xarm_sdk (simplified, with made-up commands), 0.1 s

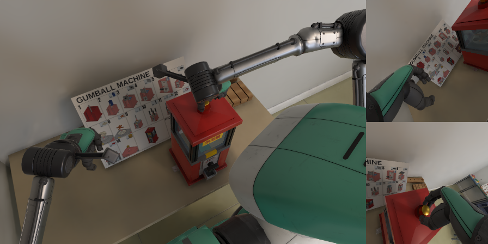R 412 -27 357, 1 -1 -100, 61 -79 1, 27, tips 15 25 125, 24 66 125, 7 67 126, -10 43 57, -21 41 52. L 430 299 314, 1 0 -100, -90 43 -1, 39, tips 14 -20 124, 24 -74 126, 7 -74 126, -10 -40 66, -21 -39 59. Base. Camera 58 255 925, 48 -29 -83, -50 -86 1
right.set_servo_cartesian([412.2, -26.8, 357.0, 179.4, -0.1, 37.7])
right.set_gripper_position(238)
right.move_thumb(15.4, 24.9, 124.6)
right.move_index(23.7, 66.4, 125.1)
right.move_middle(6.7, 67.1, 125.8)
right.move_ring(-10.1, 42.8, 57.2)
right.move_little(-21.3, 40.7, 52.2)
left.set_servo_cartesian([430.1, 299.2, 314.4, -179.6, 0.2, -115.7])
left.set_gripper_position(343)
left.move_thumb(14.4, -20.0, 124.1)
left.move_index(23.8, -73.6, 125.9)
left.move_middle(6.6, -73.8, 125.6)
left.move_ring(-9.9, -40.3, 66.2)
left.move_little(-21.1, -39.0, 59.3)
base.move(0.0, 0.0, 0.0)

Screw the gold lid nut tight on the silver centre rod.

right.set_servo_cartesian([411.9, -27.8, 357.3, 179.6, 0.1, 64.8])
right.set_gripper_position(278)
right.move_thumb(14.7, 22.6, 124.6)
right.move_index(23.7, 67.7, 125.1)
right.move_middle(6.7, 70.1, 125.7)
right.move_ring(-10.2, 42.4, 58.0)
right.move_little(-21.1, 40.2, 53.2)
left.set_servo_cartesian([430.1, 298.4, 314.7, -179.6, 0.3, -115.7])
left.set_gripper_position(340)
left.move_thumb(14.5, -19.9, 124.1)
left.move_index(23.7, -74.2, 125.8)
left.move_middle(6.6, -73.8, 125.5)
left.move_ring(-9.9, -40.4, 66.4)
left.move_little(-20.7, -39.0, 59.3)
base.move(0.2, -0.1, 0.0)
